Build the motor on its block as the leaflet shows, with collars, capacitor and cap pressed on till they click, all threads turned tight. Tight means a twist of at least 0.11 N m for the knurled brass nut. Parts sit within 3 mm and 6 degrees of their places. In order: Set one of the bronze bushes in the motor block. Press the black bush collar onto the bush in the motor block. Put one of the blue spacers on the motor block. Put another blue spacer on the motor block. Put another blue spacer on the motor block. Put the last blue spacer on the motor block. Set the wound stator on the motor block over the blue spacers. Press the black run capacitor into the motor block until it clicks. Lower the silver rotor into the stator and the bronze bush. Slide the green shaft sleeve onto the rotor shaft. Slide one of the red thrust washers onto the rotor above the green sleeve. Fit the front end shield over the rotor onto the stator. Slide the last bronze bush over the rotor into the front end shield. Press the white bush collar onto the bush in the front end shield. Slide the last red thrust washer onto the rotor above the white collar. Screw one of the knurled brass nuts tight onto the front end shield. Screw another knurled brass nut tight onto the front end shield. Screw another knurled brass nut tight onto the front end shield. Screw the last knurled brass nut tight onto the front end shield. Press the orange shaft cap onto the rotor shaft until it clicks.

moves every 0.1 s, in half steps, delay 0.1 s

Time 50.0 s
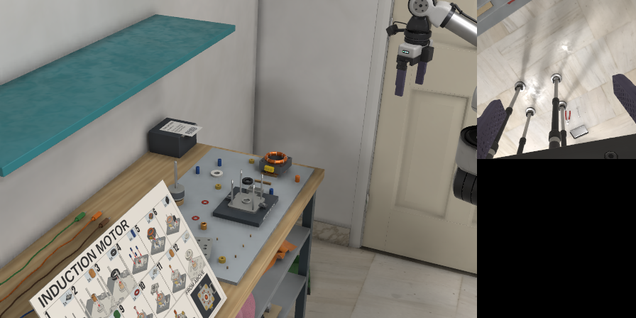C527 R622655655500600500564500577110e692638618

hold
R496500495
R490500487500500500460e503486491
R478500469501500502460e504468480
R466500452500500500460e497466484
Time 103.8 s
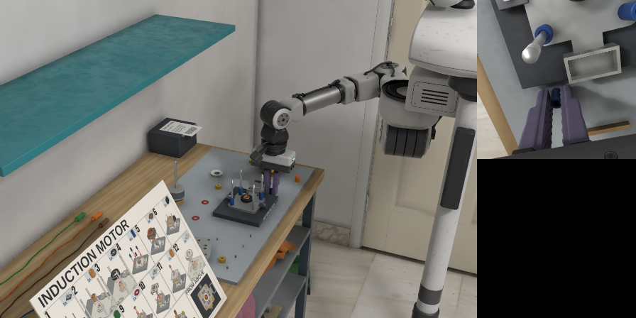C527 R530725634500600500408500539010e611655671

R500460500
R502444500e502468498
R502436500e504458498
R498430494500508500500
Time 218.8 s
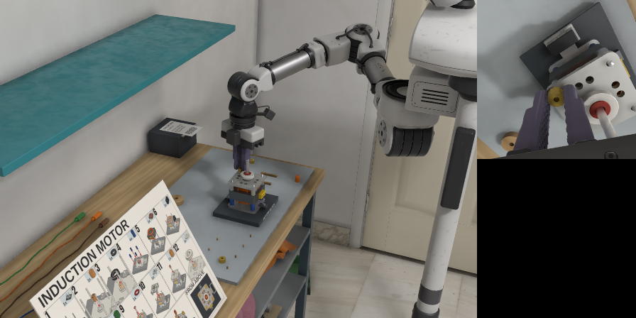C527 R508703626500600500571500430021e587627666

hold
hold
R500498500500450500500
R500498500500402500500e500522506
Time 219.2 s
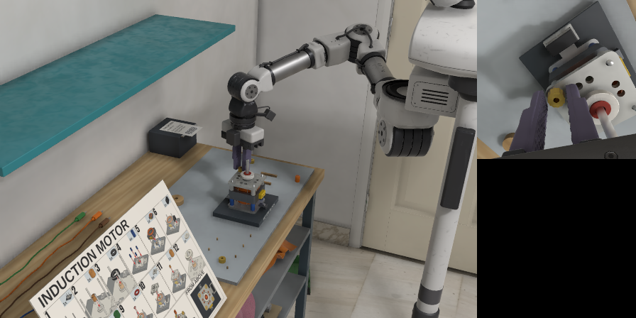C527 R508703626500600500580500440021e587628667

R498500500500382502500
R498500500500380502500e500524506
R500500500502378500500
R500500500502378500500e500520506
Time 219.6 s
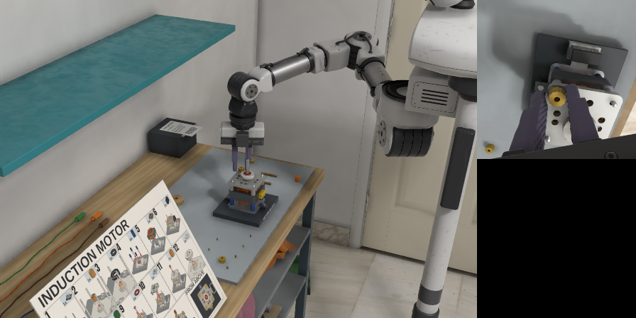C527 R508703626500600500597500523021e587634668

R500500500500378500500
R500500502500380500500e504520506
R500500500500380502500
R500500500500380502500e500516502
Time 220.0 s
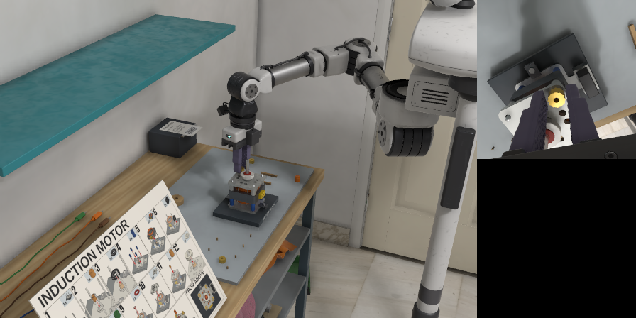C527 R508703626500600500543500590021e588639669

R500500500502378500500
R500500500502378500500e496518502
R500500500500380500500
R500500500500380500500e500512502
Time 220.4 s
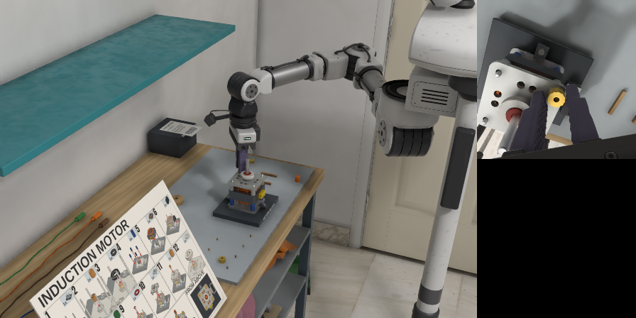C527 R508703626500600500458500591021e587643670

R500500500502378502500
R500500500502378502500e502512502
R500500500500380500500
R500500500500380500500e496514500
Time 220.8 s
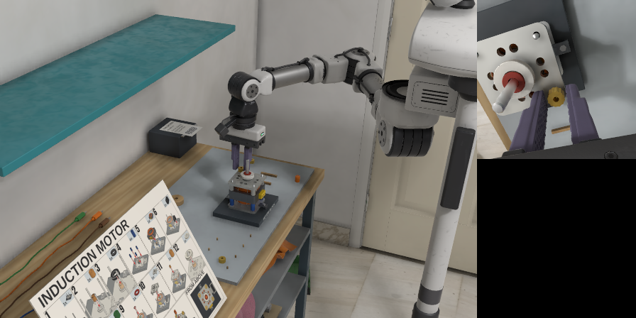C527 R508703626500600500403500524021e587646670

R500500500500380500500
R500500500502380502500e500506500
R500500500502378502500
R500500500502378500500e500512502
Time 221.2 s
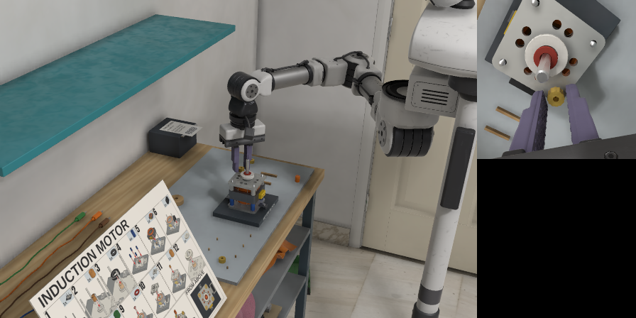C527 R508703626500600500420500440021e587648670

R500500500500380500500e498508500
R500502500500380500500
R500502500500378500500e498512500
R500500500500386502488
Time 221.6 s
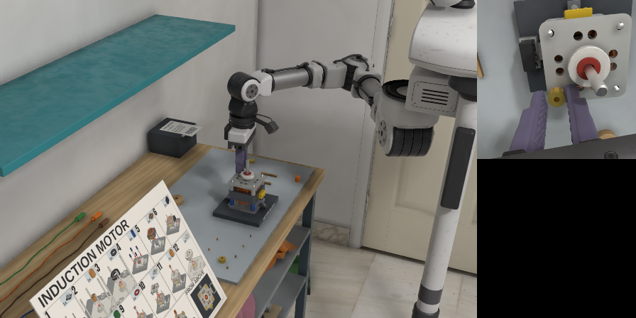C527 R508703626500600500496500400021e587651670

R500500500500428502500
hold
hold
hold
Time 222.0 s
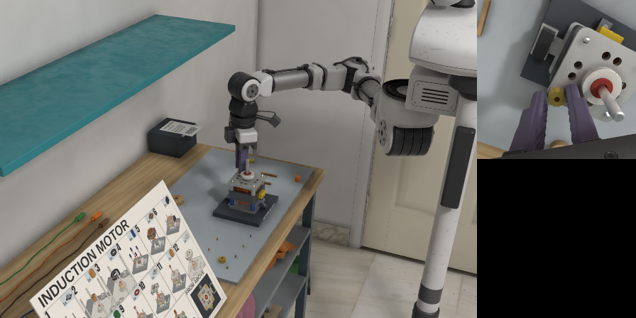C527 R508703626500600500527500404016e587652670

hold
R500500500500508500500
R500500500500548500500e502486500
R500500500500594498500
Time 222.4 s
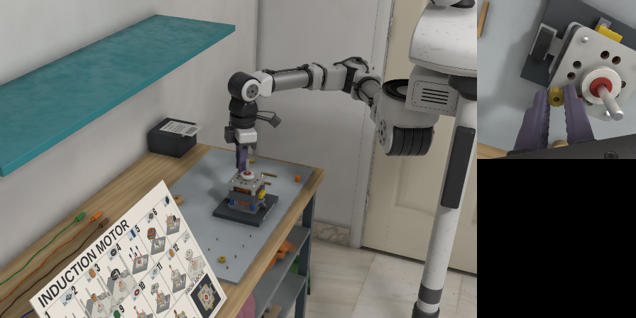C527 R508703626500600500513500401016e587651670

R500500500500616498500
R500500500500620500500e502488500
R500500500500620500500
R500500500498622500500e500486498
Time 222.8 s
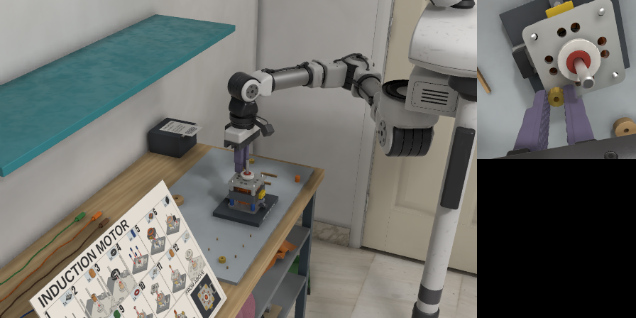C527 R508703626500600500433500426016e587649670

R500500500498622500500
R500500500498620500500e500486498
R500500500500620498500
R500500500500622498500
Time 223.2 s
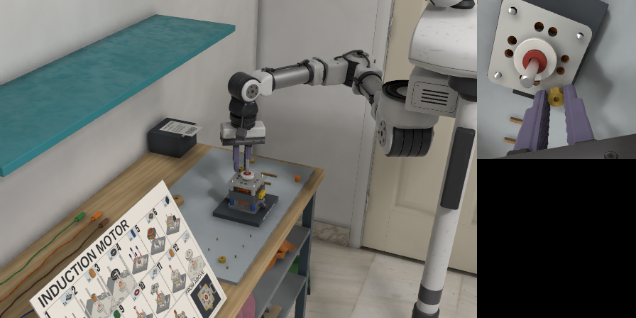C527 R508703626500600500400500505016e587646670

R500500500498622500500e500488498
R500500500498620500500
R500500500500620500500e500482498
R498500500500622498500
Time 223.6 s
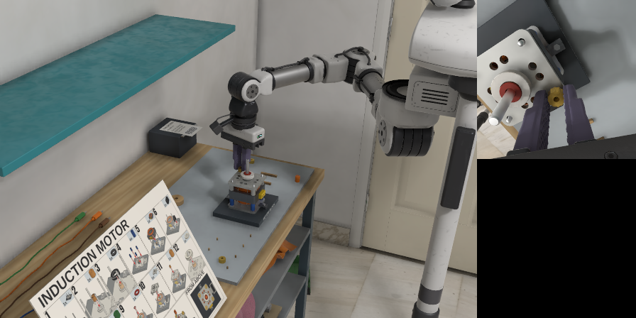C527 R508703626500600500440500580016e587643670

R498500500498622498500e500480498
R498500500498620500500
R500500500500620500500e504480498
R500500500500622500500
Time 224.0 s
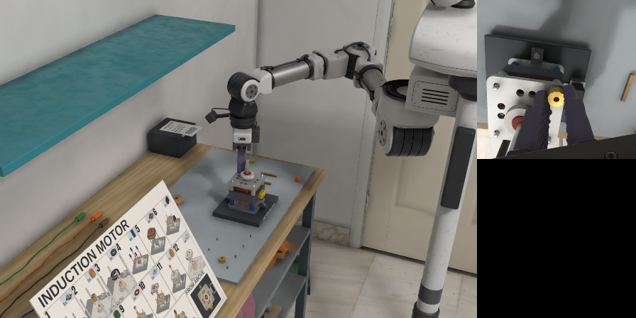C527 R508703626500600500535500594016e587639669

R500500500500622500500e500480496
R498500500500620500500
R500500500500620500500e502476496
R500500500498622500500
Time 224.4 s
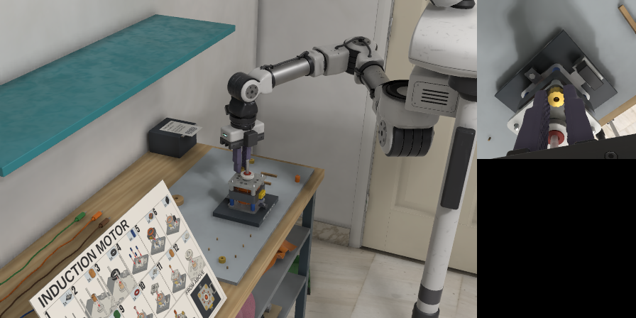C527 R508703626500600500591500542016e587635669

R500500500498622500500e500476494
R500500500500620500500
R500500500500620498500e496472492
R500500500500614498510
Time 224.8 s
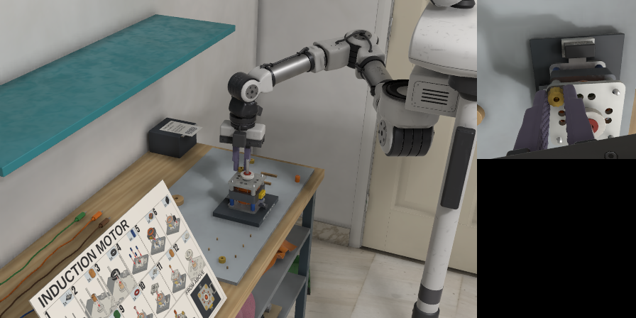C527 R508703626500600500590500457016e587630667

R500500500500572500505
R500500500500526500500
R500500500500504500500
hold
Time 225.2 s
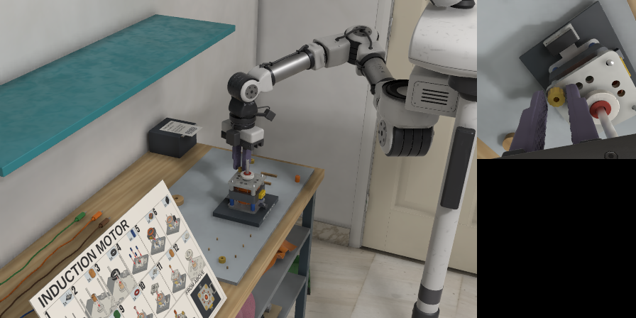C527 R508703626500600500572500430021e587628667

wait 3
R500500500500452500500e500506502
R500500500500402500500
R500500502500380500500e500524506
R500500502500380502500
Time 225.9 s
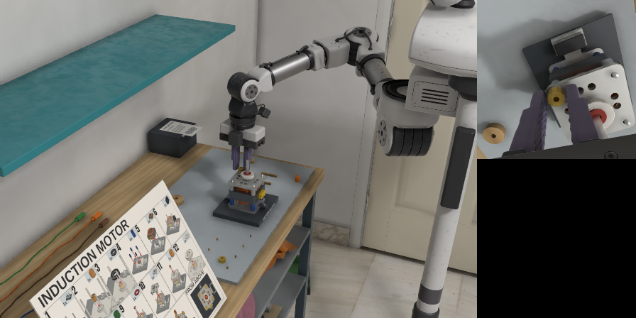C527 R508703626500600500595500469021e587632668

R500500500500380502500e502526506
R500500498500378500500
R500500500502378500500e498520504
R498500500502380502500
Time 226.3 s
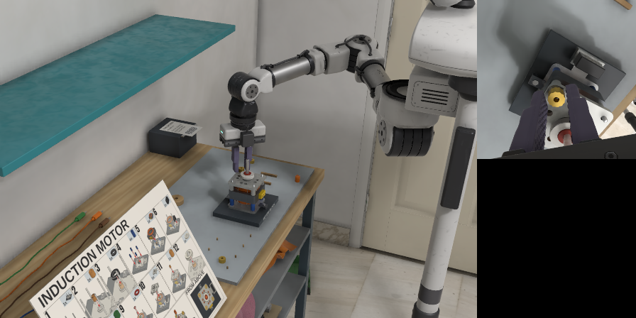C527 R508703626500600500578500563021e587637669

R500500500500380500500e498514502
R500500500500378500500
R500500500502378500500e498514502
R500500500502380500500
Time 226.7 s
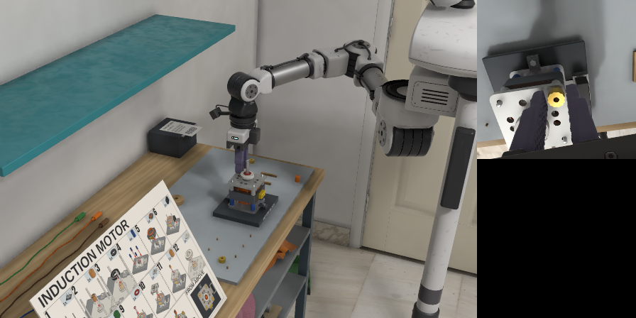C527 R508703626500600500511500599021e587641670

R500500500500380500500e498518502
R500500500500380500500e500514502
R500500500500380502500
R500500500500378502500e498514500
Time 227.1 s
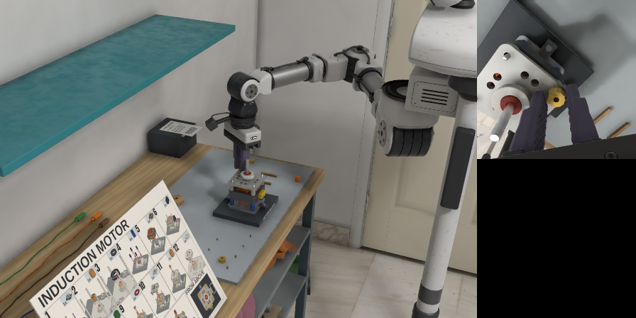C527 R508703626500600500431500572021e587645670

R500500502502378500500
R500500502502380500500e496512500
R500500500500380500500e498508500
R500500500500378502500
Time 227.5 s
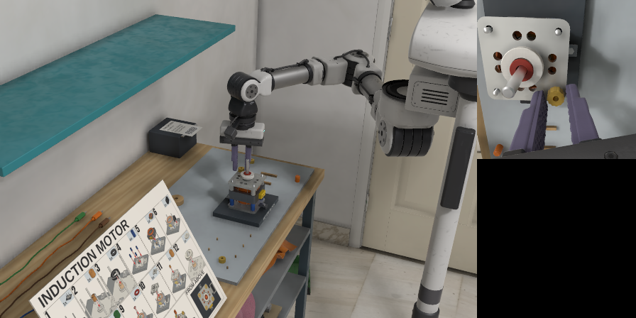C527 R508703626500600500400500492021e587647670

R500500500500378502500e500510500
R500500500500380500500
R500500500502380500500e496510500
R500500500502380502500
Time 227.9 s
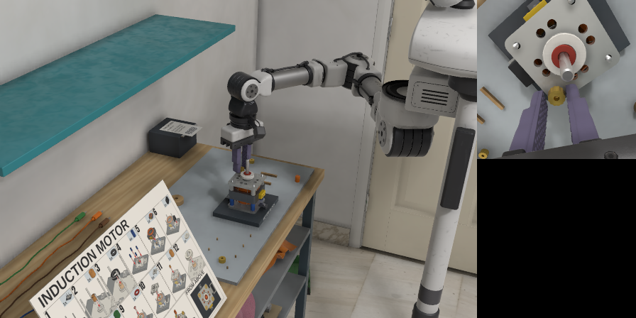C527 R508703626500600500443500418021e587650670

R500500500500378502500e502504500
R500502500500386500488
R500500500500428500500
R500500500500474500500
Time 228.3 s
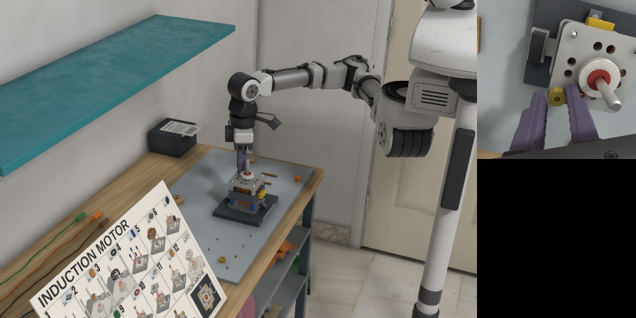C527 R508704626500600500523500403021e587651670

R500500500
hold
hold
hold
hold
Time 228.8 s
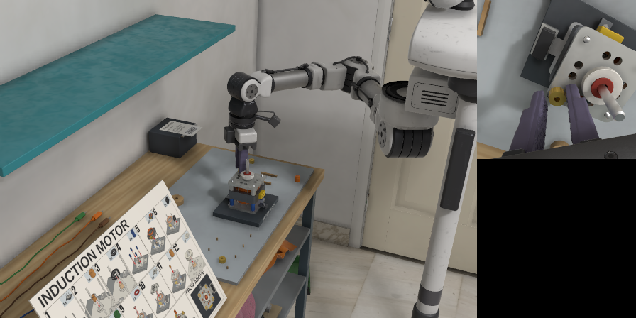C527 R508704626500600500527500404019e587652670

hold
hold
R500500500500508500500
R500500500500548500500
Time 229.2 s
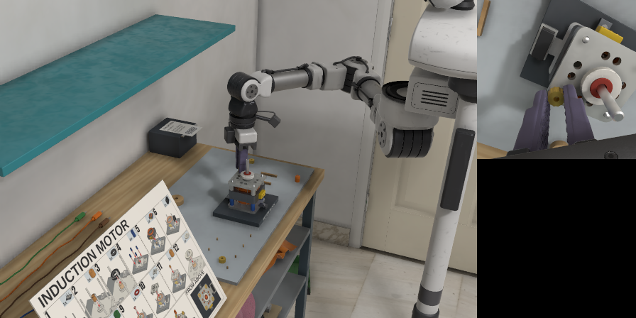C527 R508704626500600500525500403016e587652670

R500500500500594500500e502488500
R500500500500616500500
R500500500500620500500e502486500
R500500500498620500500
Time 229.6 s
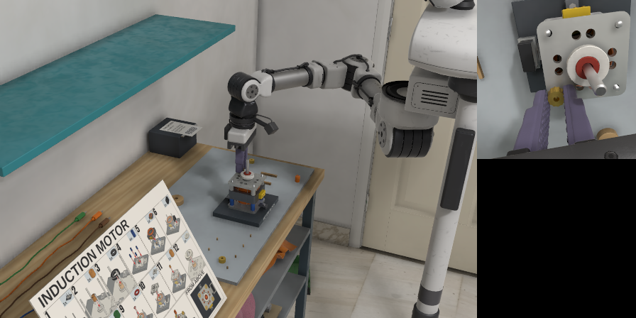C527 R508704626500600500451500413016e587649670

R500500500498620498500e500490500
R500500500498622498500
R500500500500622500500e502488500
R500500500500620500500e500484498
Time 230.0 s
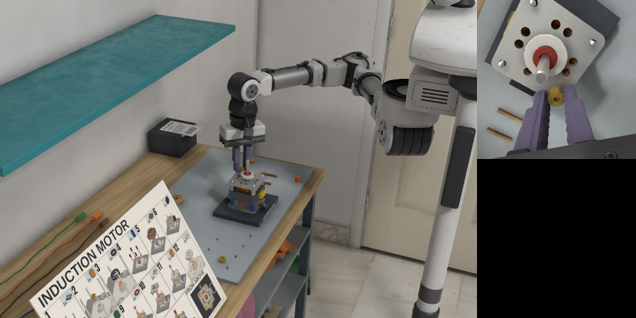C527 R508704626500600500401500483016e587648670

R500500500500620500500
R500500500498622500500e500488498
R500500500498622498500
R498500500498620498500e498484498
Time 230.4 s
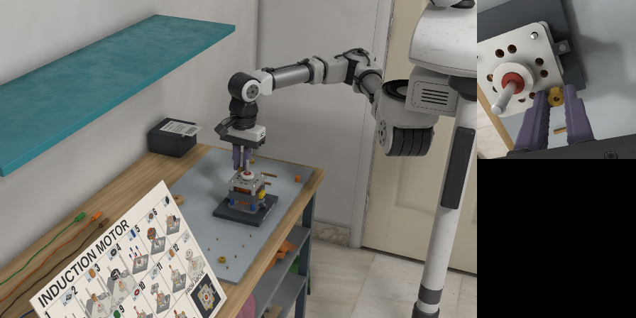C527 R508704626500600500432500573016e587645670

R498500500500620500500
R498500500500620500500e502478498
R498500500500622500500
R498500500500622500500
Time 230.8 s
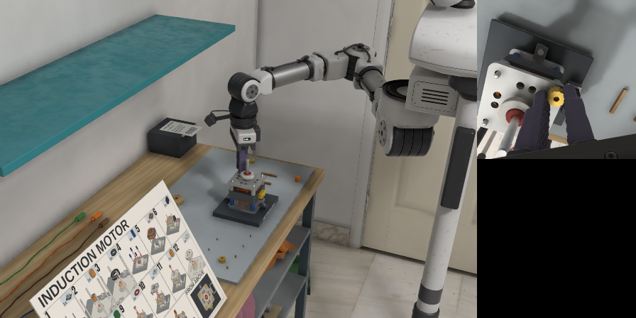C527 R508704626500600500503500600016e587641670

R498500500498620500500e502484498
R498500500498620500500
R498500500500622500500e500478496
R498500500500622500500
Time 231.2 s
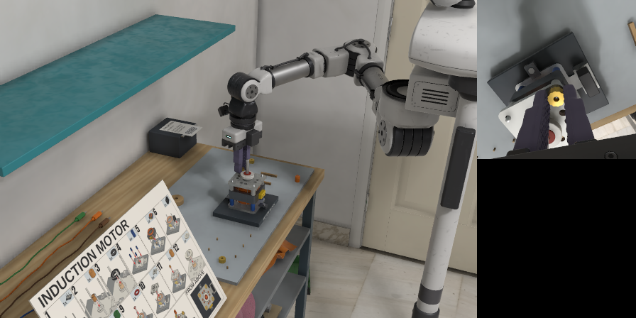C527 R508704626500600500579500561016e587637669

R500500500500620500500e498476494
R500500500500620500500
R500500500500620500500e500474494
R500500500498622500500
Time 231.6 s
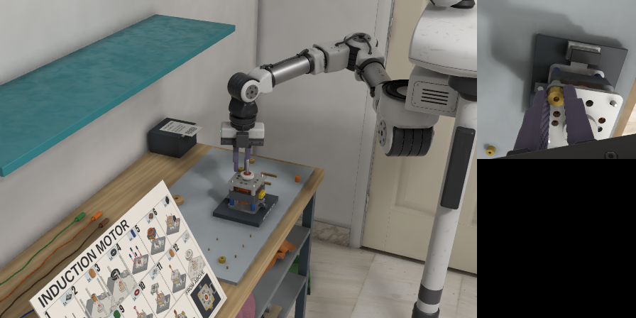C527 R508704626500600500597500478016e587632668

R500500500498614500510e500472492
R500500500500572498505
R500500500500526498500
R500500500500504500500
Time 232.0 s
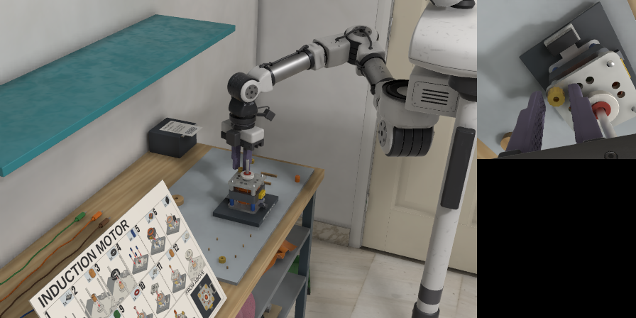C527 R508704626500600500572500430025e587629667

hold
R500500500
hold
hold
R500500500500452500500
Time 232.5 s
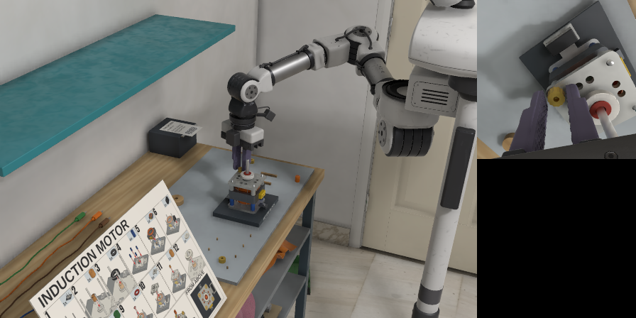C527 R508704626500600500572500430021e587629667

R500500500500404500500e500522506
R500500502500382500500
R500500502500380502500e502524506
R500500500500382502500
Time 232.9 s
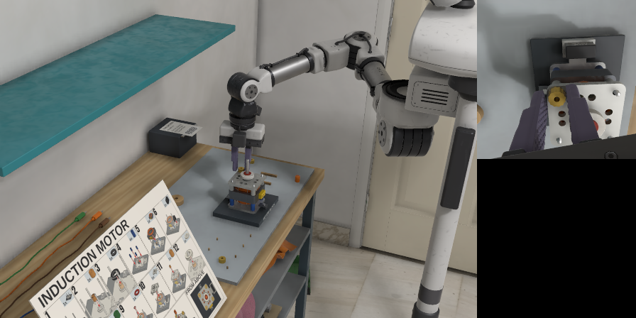C527 R508704626500600500600500501021e587634668

R500500500502382500500e498520504
R500500500502380500500
R500500500500380500500e498516502
R500500500500382500500
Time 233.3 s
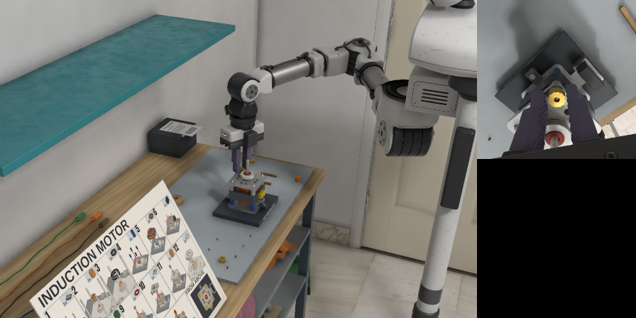C527 R508704626500600500564500577021e587638669

R500500500500382500500e502516504
R500500500500380500500
R500500500502380502500e500516502
R500500500502382502500
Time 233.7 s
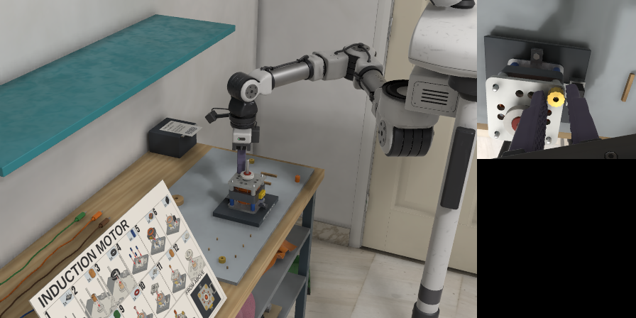C527 R508704626500600500482500598021e587642670

R500500500500382500500e500512502
R500500500500380500500
R498500500502380500500e498514502
R500500500502382502500e498512500
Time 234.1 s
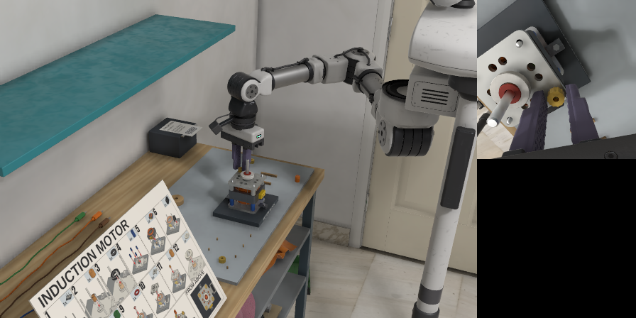C527 R508704626500600500408500540021e587646670

R500500500500382500500
R500500500500380500500e502510502
R500502500500380500500
R500500500502382502500e500506500
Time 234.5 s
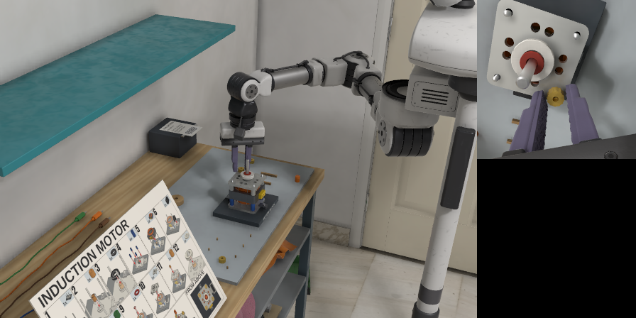C527 R508704626500600500406500465021e587648670

R500500500502382502500
R500500500502380500500e502508502
R500500500500388500488
R500500500500430500500
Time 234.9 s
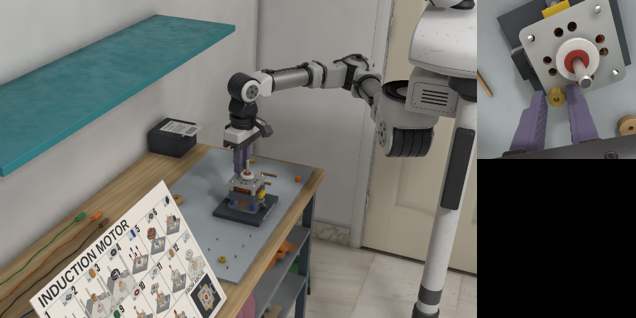C527 R508704626500600500465500406021e587650670

R500500500500474500500
hold
R500500500500508500500
R500500500500546500500e502488500
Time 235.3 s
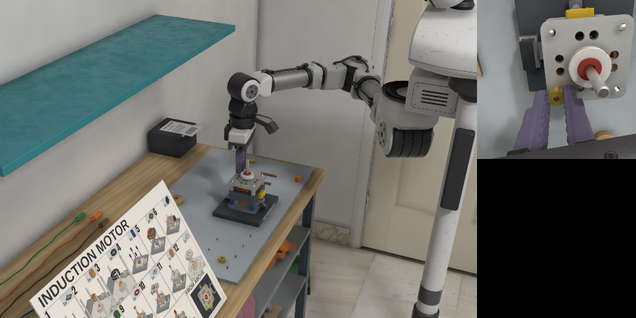C527 R508704626500600500470500405016e587651670

R500500500500588500500
R500500500500608500500
R500500500498612500500e502492500
R500500500498612500500
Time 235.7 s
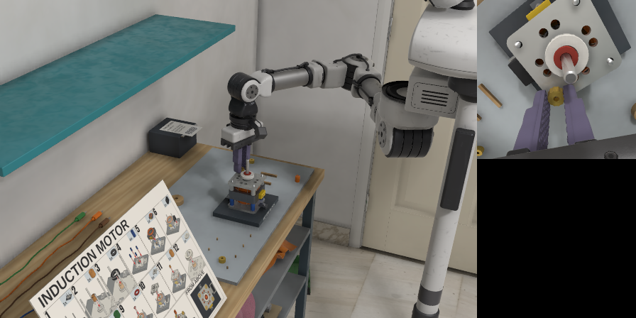C527 R508704626500600500417500444016e587649670

R500500500498612500500e500484498
R500500500498612498500
R500500500498612498500
R500500500500612500500e500484498
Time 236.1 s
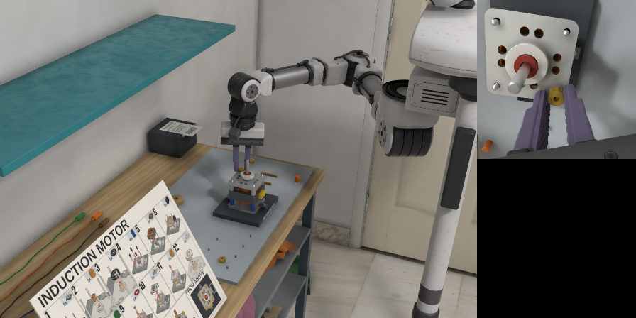C527 R508704626500600500403500523016e587647670

R498500500500612500500
R498500500500614500500
R498500500500614500500e498486498
R498500500498612500500
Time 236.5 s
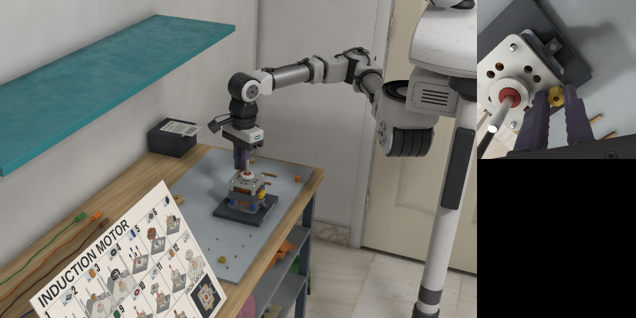C527 R508704626500600500451500587016e587644670

R498500500498612500500e502480498
R498500500500612500500
R498500500500612500500
R498500500500612500500e500484498
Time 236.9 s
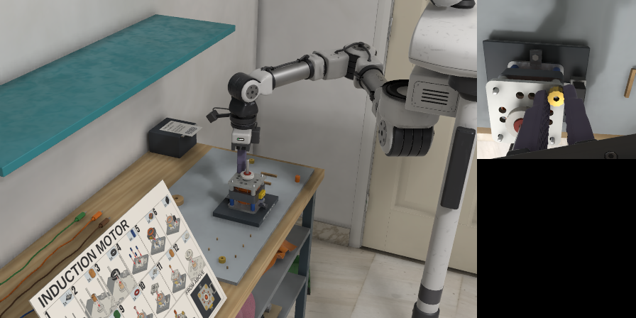C527 R508704626500600500530500595016e587640670

R498500500498612500500
R498502500498612500500e500480496
R498502502500614500500
R498502502500614500500
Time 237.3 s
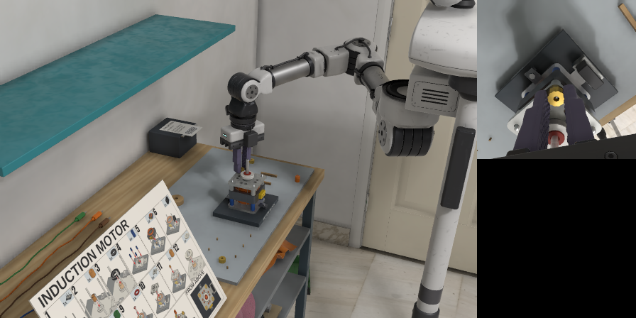C527 R508704626500600500591500542016e587636669

R498502502500608500500e500480496
R500502502500590500500
R500502500500566500500
R500500500500536500500
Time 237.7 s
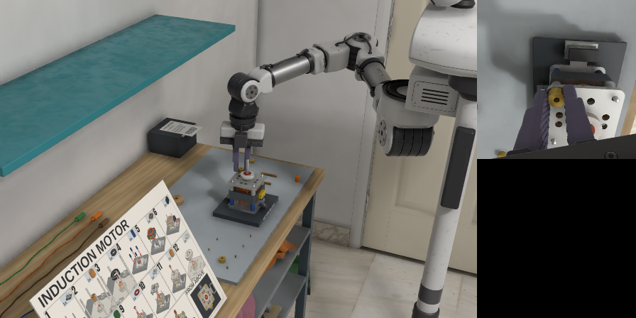C527 R508704626500600500598500478016e587633668

hold
hold
R500500500500518500500
R500500500500536500500e498488496
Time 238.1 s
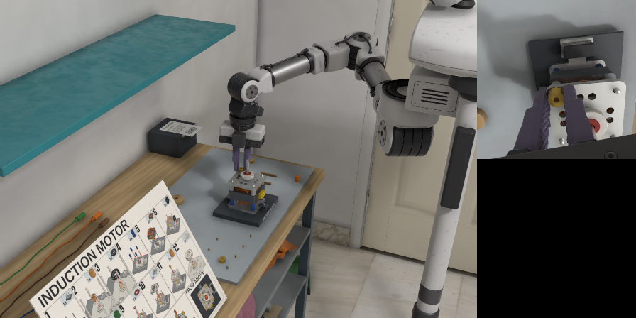C527 R508704626500600500595500469016e587633668

R500500500500544500500
R500500500500540500500
R500500500498526500500
hold
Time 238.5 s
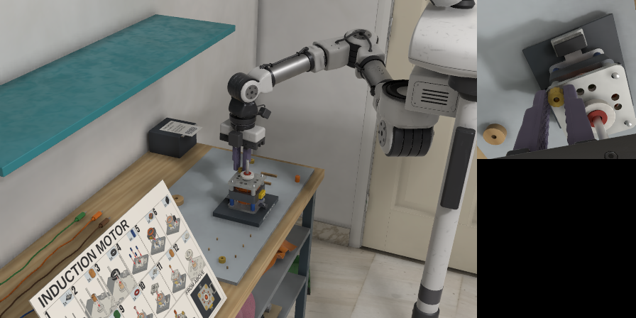C527 R508704626500600500584500445016e587631668

R500500500500502500500
hold
R500500500500502500500
R500500500500510500500
R500500500500522500500
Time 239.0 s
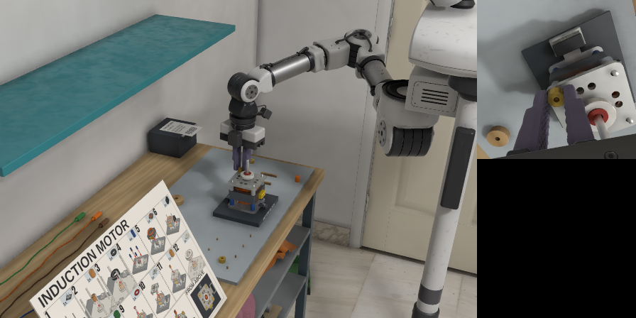C527 R508704626500600500583500444016e587631668

R500500500500526500500
R500500500500524500500e498488496
R500500500500516500500
hold
